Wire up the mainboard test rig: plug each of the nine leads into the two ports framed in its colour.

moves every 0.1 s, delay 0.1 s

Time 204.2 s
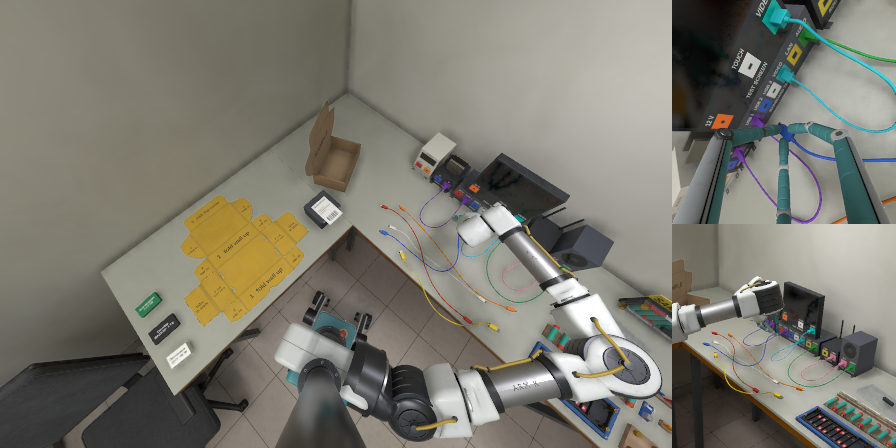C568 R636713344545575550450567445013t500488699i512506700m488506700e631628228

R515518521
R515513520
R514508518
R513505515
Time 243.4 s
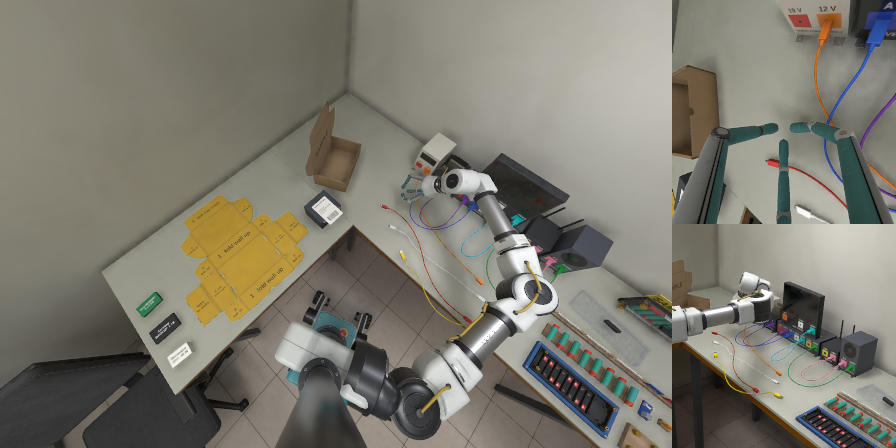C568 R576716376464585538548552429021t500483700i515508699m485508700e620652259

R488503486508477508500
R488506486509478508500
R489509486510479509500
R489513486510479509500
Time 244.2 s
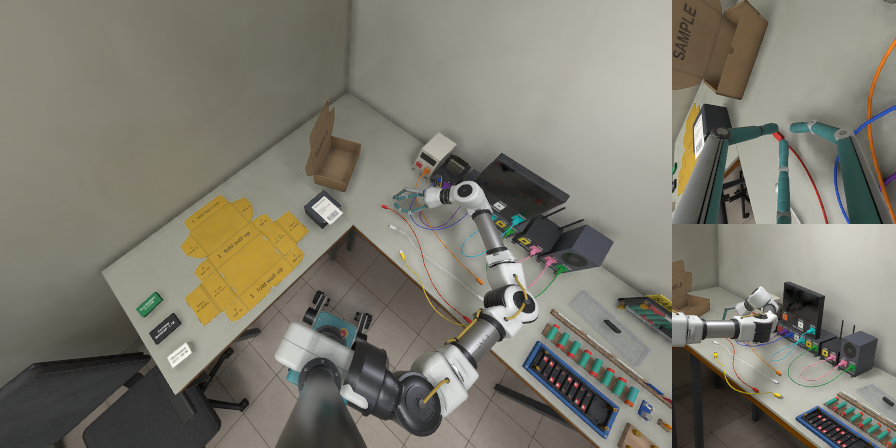C568 R567721366433568529561573469021t500483700i515508699m485508700e621670254

hold
R494501494
hold
hold
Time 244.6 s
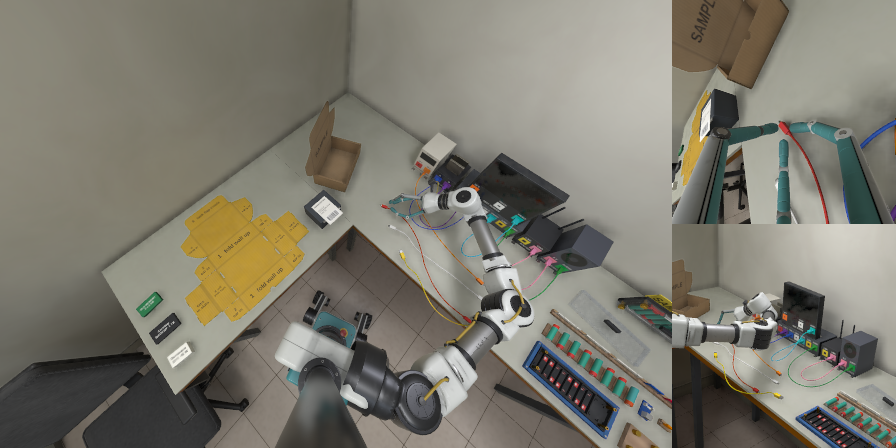C568 R563722363429565528560576477021t500483700i515508699m485508700e622673253

hold
hold
R490500500500502500500e500499500
R483502501500505500500e501499498
R480506502500507500500
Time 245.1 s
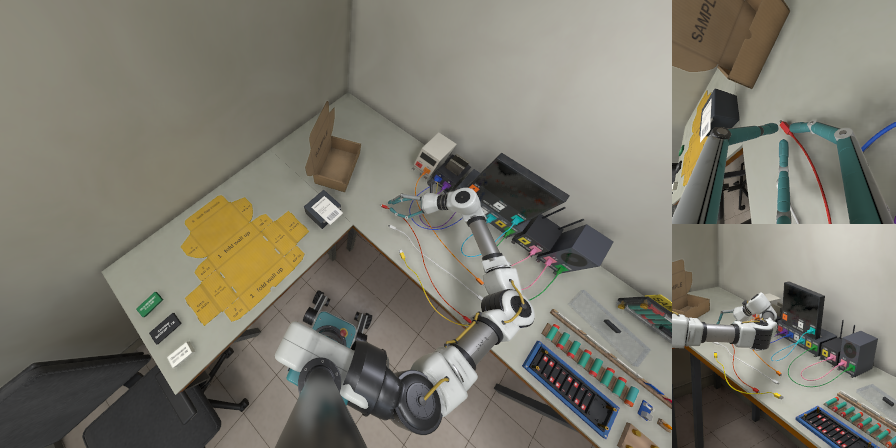C568 R561723363429564529560576476021t500483700i515508699m485508700e622673252

R482511501500507500500
R488514500
R493513500
R496509500
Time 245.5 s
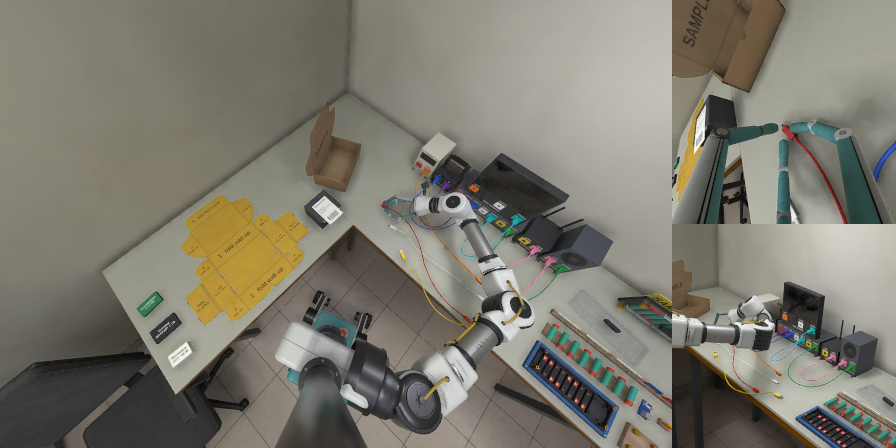C568 R557727364431564533558576472021t500483700i515508699m485508700e622674251

R498504500500501500500t500503500i498499501m504498500
R499502500t500506500i497498501m505497500
Ri496498500m505497500
Rt500502499i497498499m503498499
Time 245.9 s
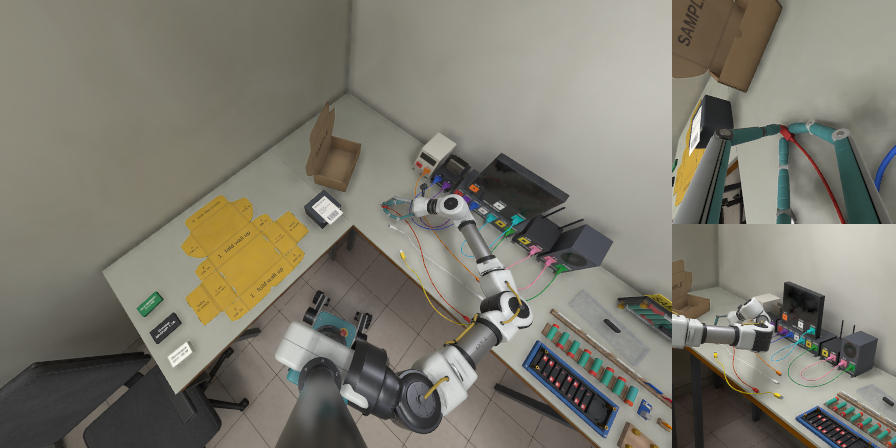C568 R557728364431564534558577472012t500489700i512507700m489506700e622675251

Rt500505498i492496497m508496497
Rt500501500i496499500m502500499
R498499499i496499500
R498498499i497500499m503501499
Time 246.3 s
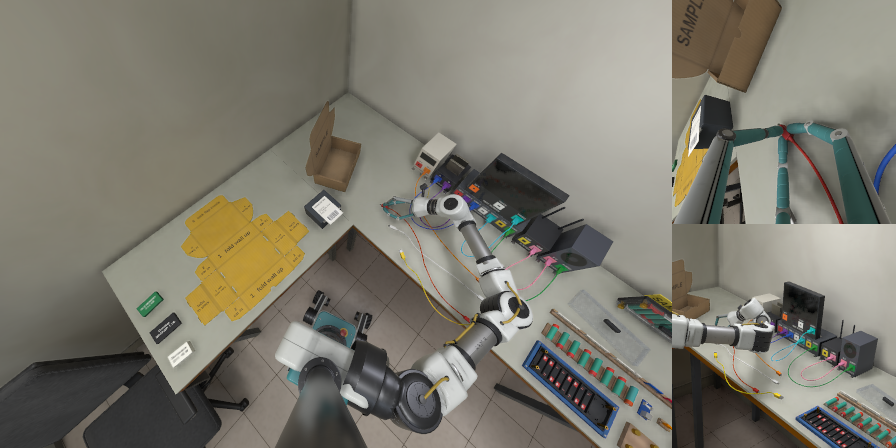C568 R557729364431564534558577472010t500491699i511505700m489505700e622675251

R498497499i496499499m503501500
R499494499
R499490500
R499487500i495499499m504500499
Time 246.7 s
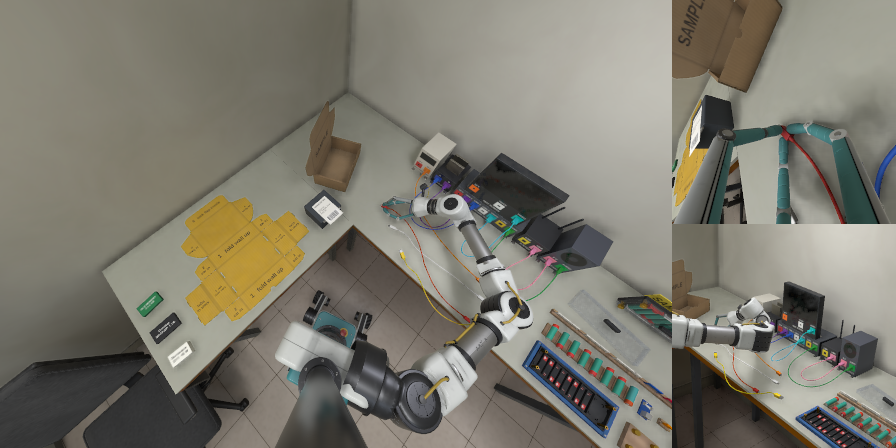C568 R557727364431564534558577471010t500490699i511505700m489506700e623675251

R499485500
R499483499m505499499
R499482499
R499486499i495499498m506499498
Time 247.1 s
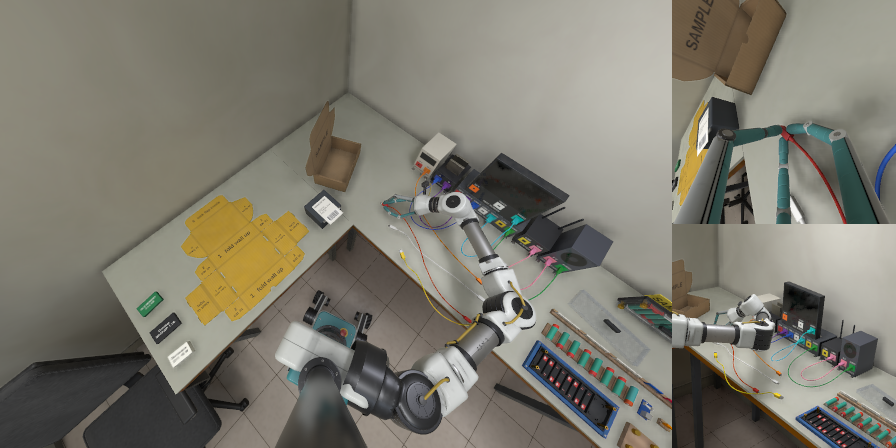C568 R557723364432564534558577472010t500490699i510505700m489506700e623672251

Ri494499498
Rm506499498
Rm507499498
Ri493499498
hold
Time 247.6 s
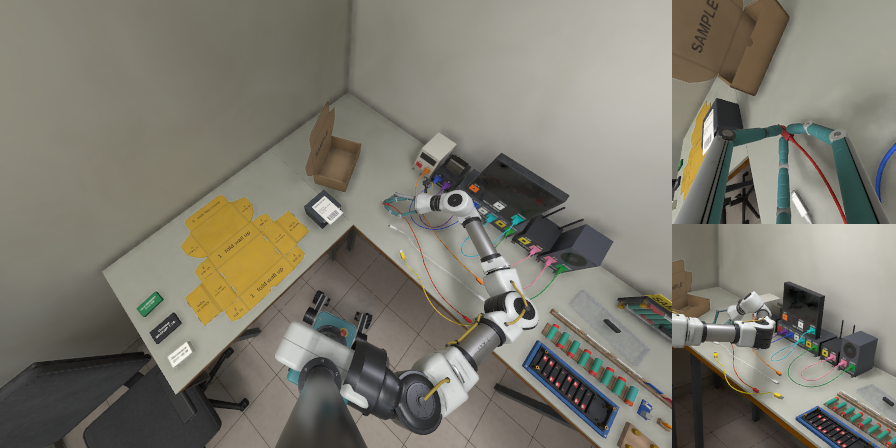C568 R557721364431564534558577472009t500490699i510505700m490505700e623672251

R499498503
R499496509499501499500i492499498m508499497
R499494516496505498500
R499493522493510495500
R499493524490515494500m508499497
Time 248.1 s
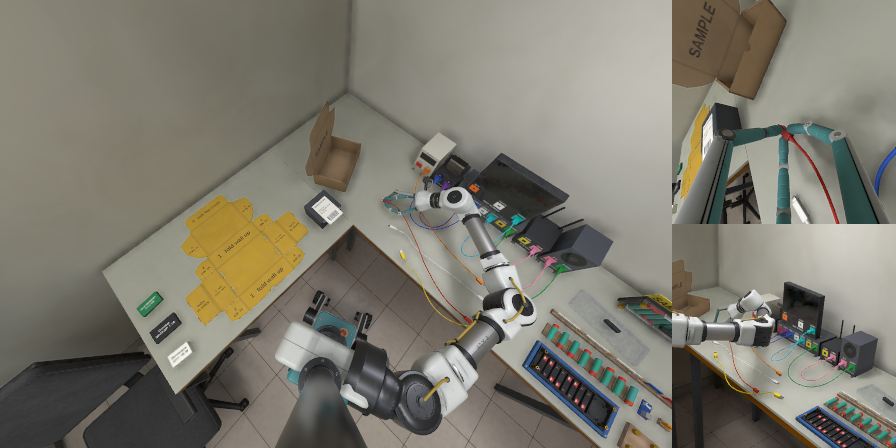C568 R557720369434567534558574466009t500490699i510506700m490505700e621669255

R500493523489518493500i491498497
R501495521489520492500m509499498
R502495518490521492500
R503496517491522492500i490498497
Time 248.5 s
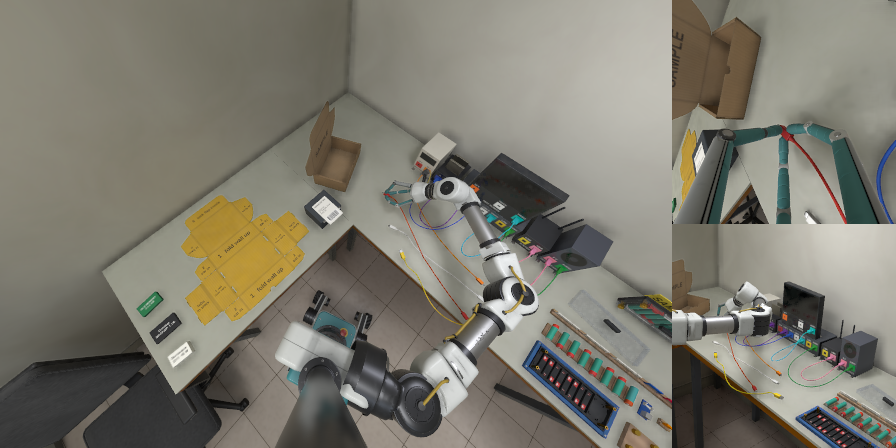C568 R559719376448576538554564445009t500490699i510506700m490505700e619661262

R504496516492522493500e491470515
R504497515492522493500m510499497e489470516
R505497514493522493500i490498496
R505497513494523493500i489498496
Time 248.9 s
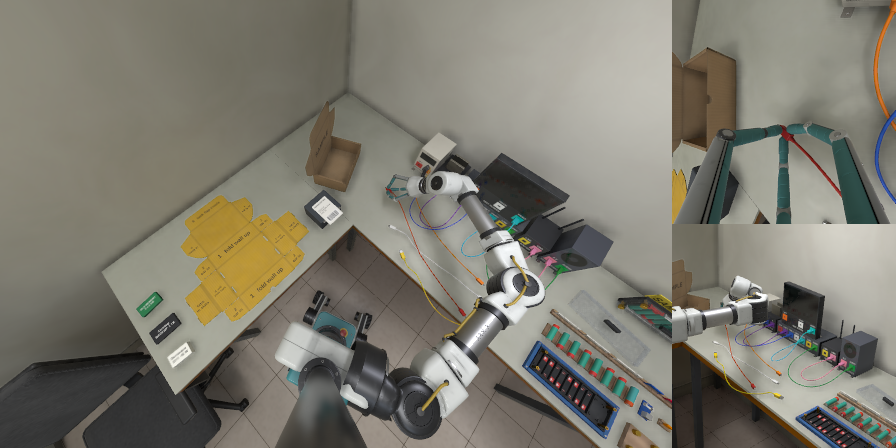C568 R562719381464583542542555428009t500490699i510505700m490505700e615650266

R505497512495523493500
R505498511496524494500m511499497
R505499511498524494500
R506500510499524494500
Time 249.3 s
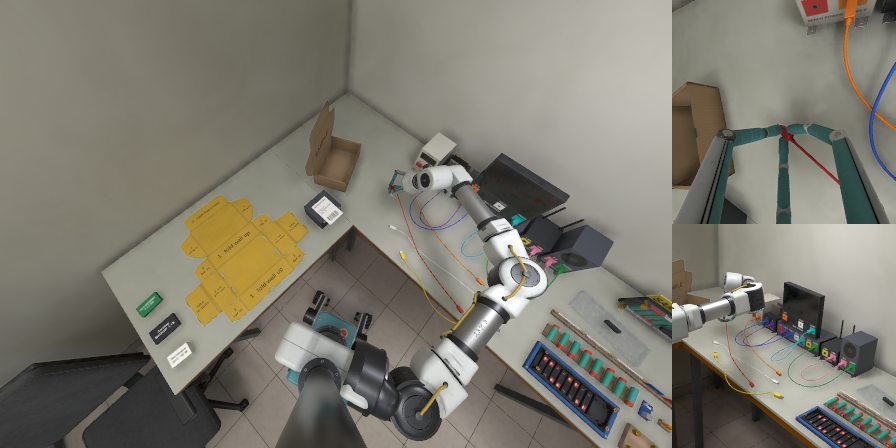C568 R565719385481587545525548416009t500490699i510505700m490505700e611641271

R507500510500524494500i489498496m512499496
R507500509500524494500
R507500509501524495500i488497496
R507500509503524495500
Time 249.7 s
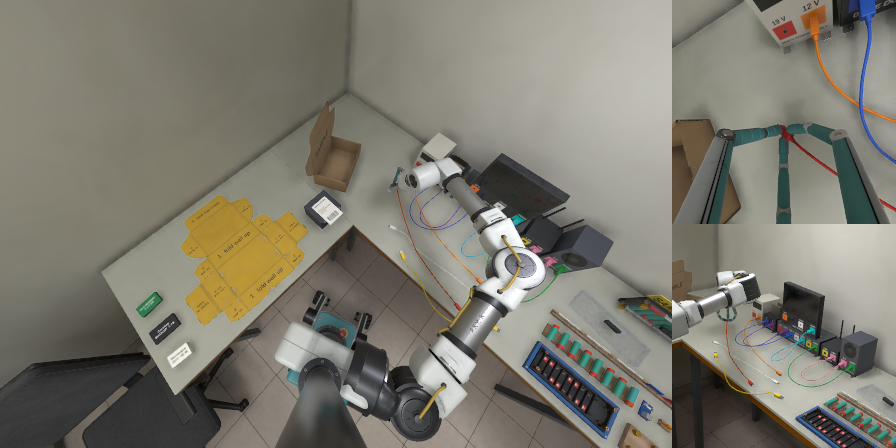C568 R569719389499588547505547412009t500490699i510505699m490505700e605634275

R508501509504524495500
R508501509505523495500m512499496
R508501510506523495500i487498496m513499496
R509501510507523495500
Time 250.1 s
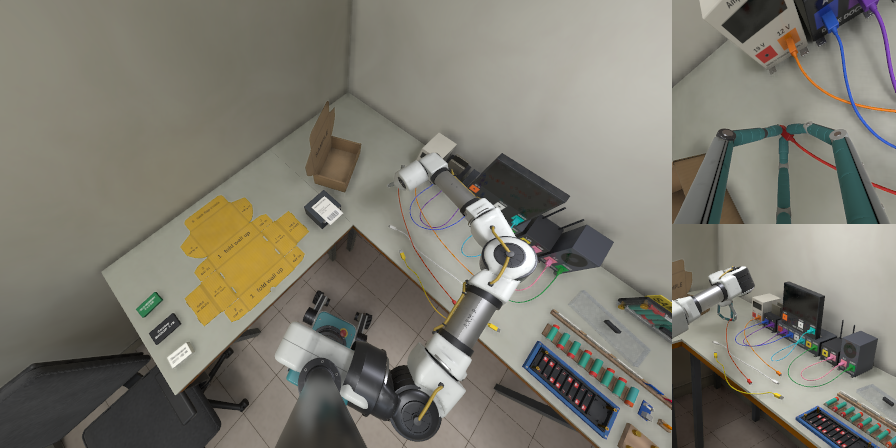C568 R573720392517585550484552416009t500490699i510505699m490505700e598630280

R509501510508523495500e472492517
R510501510509522495500
R510501511510522495500i486497496
R511501512511522496500
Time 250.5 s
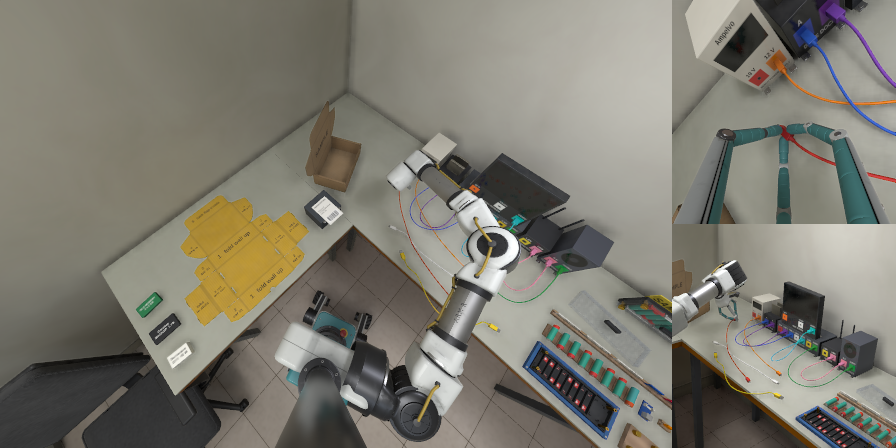C568 R578720396534579551467561428009t500490699i510505700m490505700e589627285

R512501513512521496500m513499496
R513501514513520496500m514499496e478516516
R515501516514520495500i485497496e480523515
R516500516512516496500e483522513
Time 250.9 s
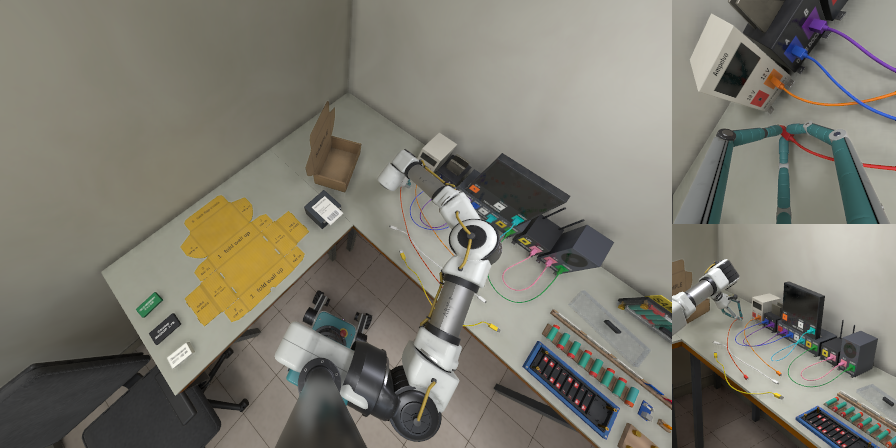C568 R584721401549570552455571446009t500490699i510505700m490505700e582630290

R517500516508511497500
R517498514i485498495
R515498512502502499500m515499495
R511498509i485498494
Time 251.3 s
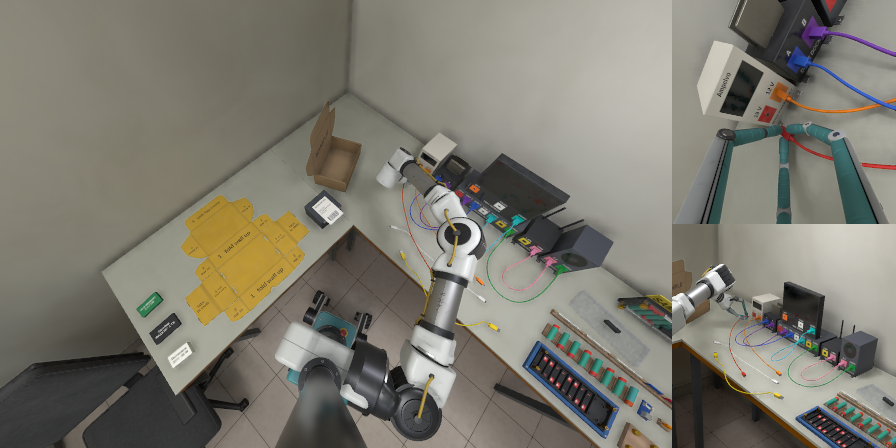C568 R591721406556565551452576456009t500490699i510505700m490506700e579635292

Rm515498495
hold
Ri484498494
Rm516498495
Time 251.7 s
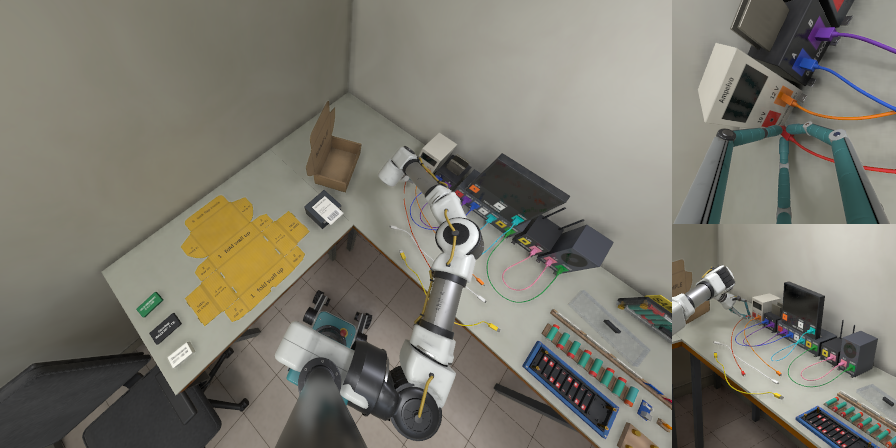C568 R592721407556565551452576456009t500490699i510505700m490506700e579636293

hold
R500499500
R502498502
R505497505m516497494
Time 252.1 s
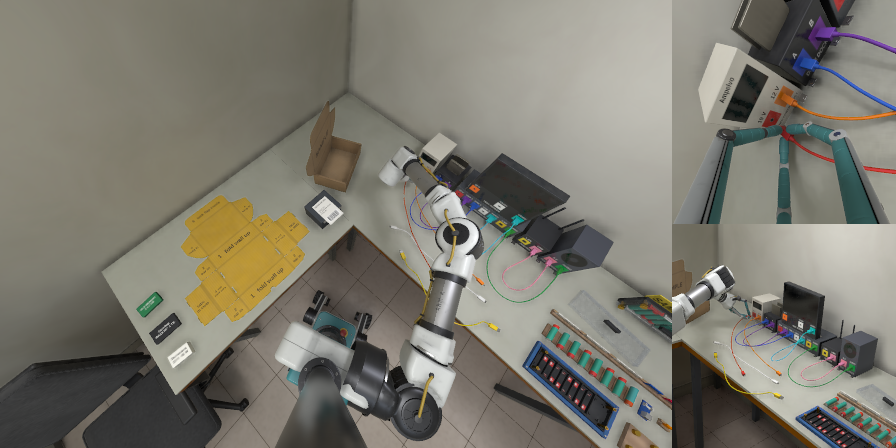C568 R593721408556565551452576456009t500490699i510505700m490506700e579636293

R507497506
R507497506m517497494
R506498506i483498494
R504498505
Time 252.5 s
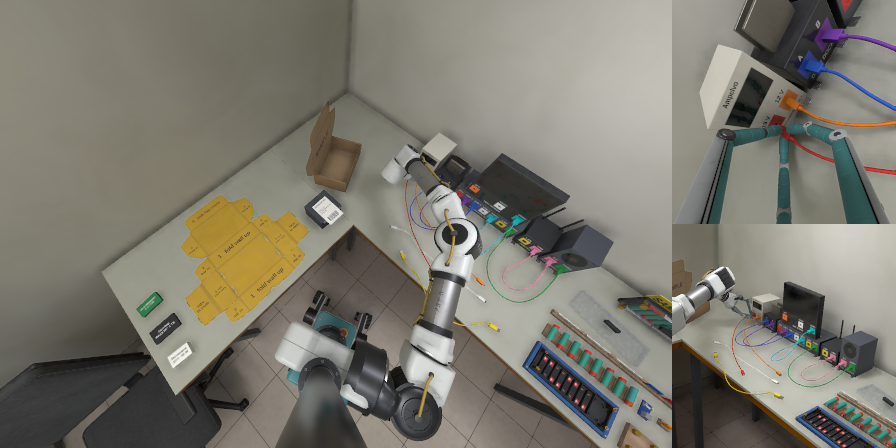C568 R595720410556565551452576456008t500490699i510505700m490506700e578638293

R502499503
hold
hold
Ri482497494m517496494
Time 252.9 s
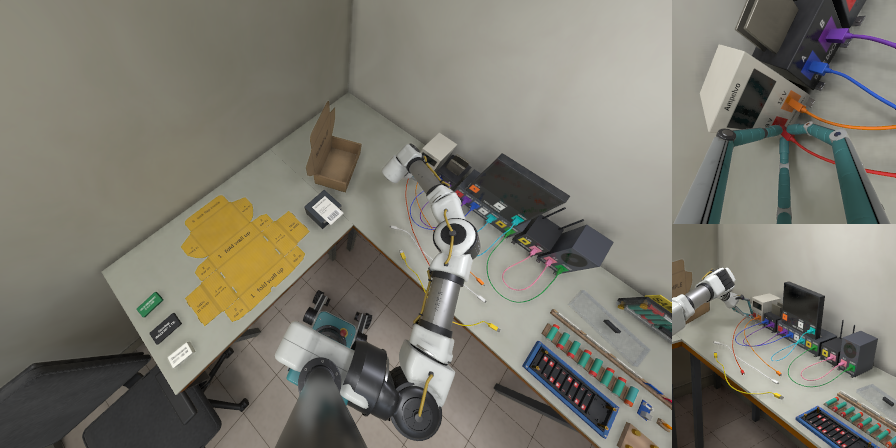C568 R596720411556565551452576456009t500490699i510506700m491506700e578639293

hold
hold
R502498502500500500500
R503498503
R505497505500501501500i481496493m517495494
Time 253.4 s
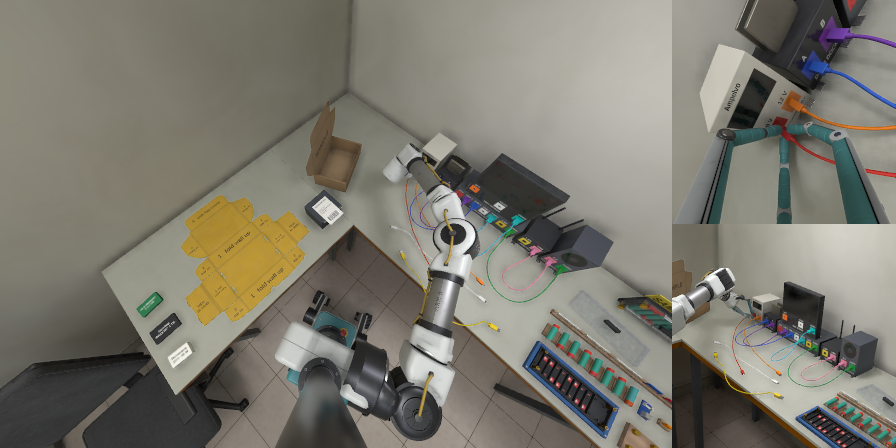C568 R596720411556565551452576456009t500490699i510506700m491506700e578639294

R506497505
R507497506499501500500
R508497506i482494493m518494493
R509497506500501500500i482492493
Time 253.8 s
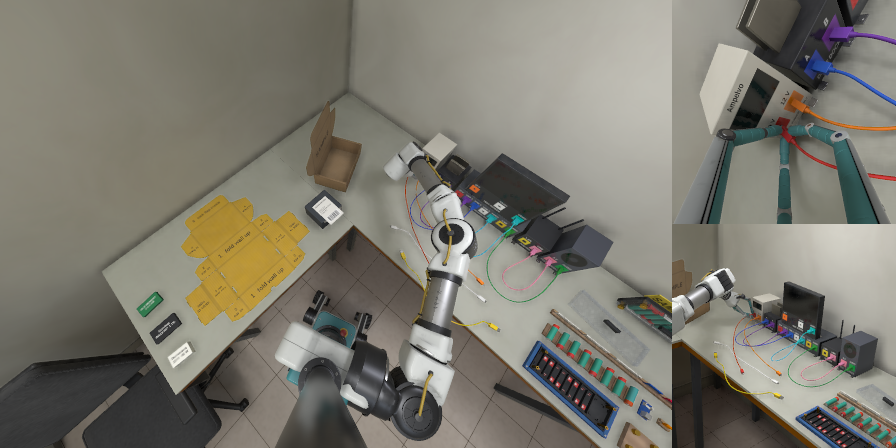C568 R597720413555567550451575455011t500490699i508510699m490507700e577641294

R510498506500501500500m519493493
R512498507500501500500i483489493m520492493
R513498507i483487493
Ri483486494m521491493
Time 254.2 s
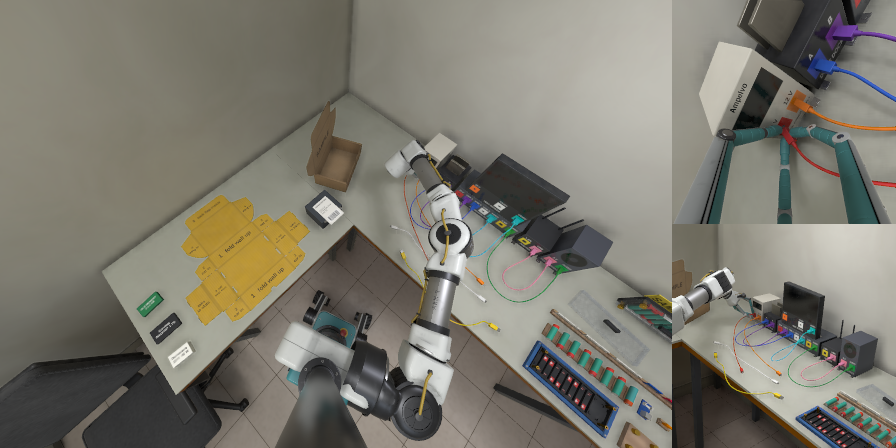C568 R598720414555568549449573454012t500491699i508512699m490509700e577642295

Ri482485494m520490493
Ri482483494m520489493
Rt500498500i482482493m521488492
Rt500498501i482481493m521487493
Ri482480493
R512498503i482479492m521486492
R512497501i482477492m521486492
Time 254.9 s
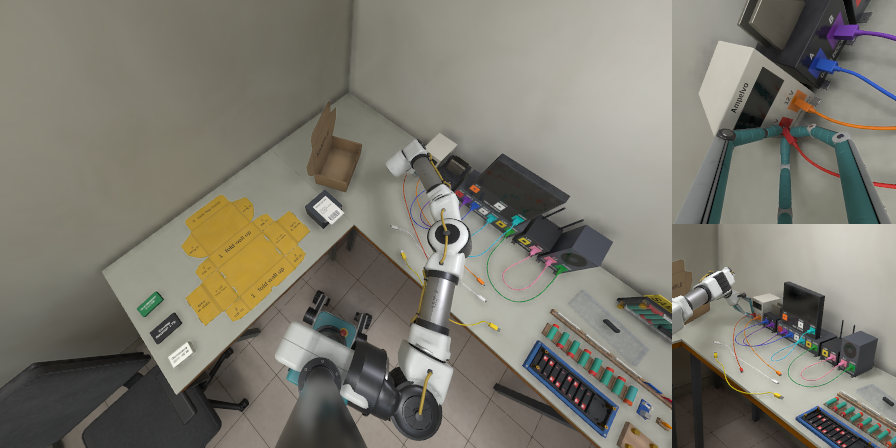C568 R598720414554568549449573454012t500490700i509512700m491508700e577643295

R512497499i482477492
R512496498i482477492m521487492
Ri482478492
R513497502t500501500m521489492
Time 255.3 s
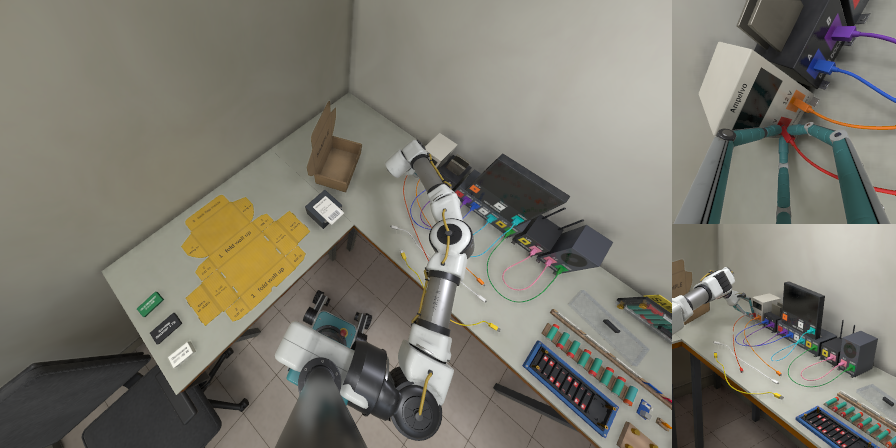C568 R598719413554568549449573454008t500489700i510504699m491504700e579641295

R514497505i481482492
R516498506
R516498507i480483491
Rm520489491
